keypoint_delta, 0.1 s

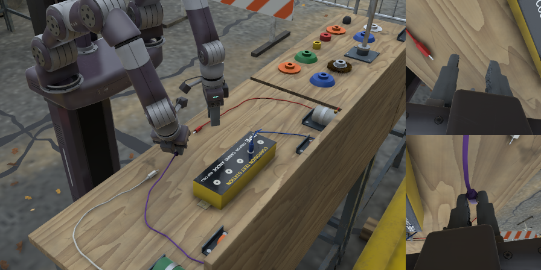R -73 760 946, 13 88 46, -97 1 26, 13. L 36 745 1084, 5 100 1, 16 0 -99, 37. Base. Camera 863, 0 60 80, 100 0 0

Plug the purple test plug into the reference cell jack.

R512471510471513483496512472 L506500521474500495460499492 B500500500
